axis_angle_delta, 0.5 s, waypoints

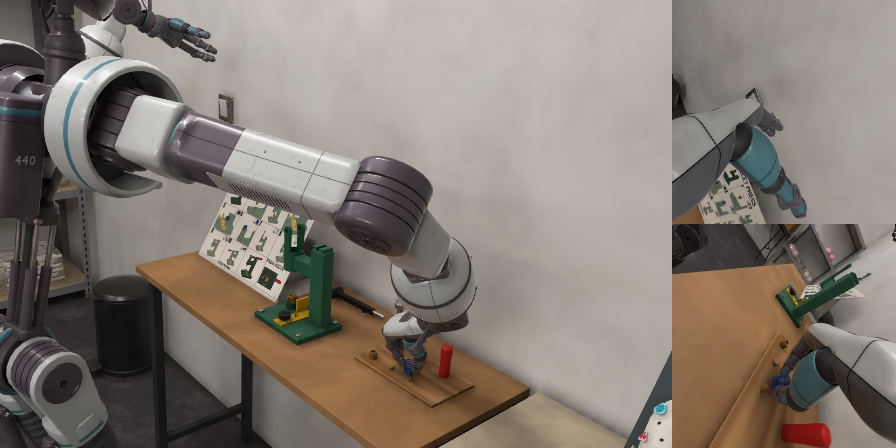R 498 -539 37, 37 -2 -93, 20 98 6, 7, tips 22 37 153, 24 76 154, 9 54 88. L 756 336 645, 48 -84 -27, -71 -55 44, 119, tips 21 14 152, 30 -130 154, 6 -130 154. Base. Camera -735 -1159 837, 78 53 -33, 57 -82 5

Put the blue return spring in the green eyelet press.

right position: 0.0 0.1 1.3; rotation: -0.06 -0.70 -0.72 0.3; gripper: 0.0; thumb: 0.1 1.7 -0.5; index: 0.2 -1.5 -0.5; middle: 0.0 0.0 -0.7
left position: 0.0 0.0 0.0; thumb: 0.0 0.0 0.0; middle: 0.0 0.0 0.0
base: 0.0 0.0 0.0
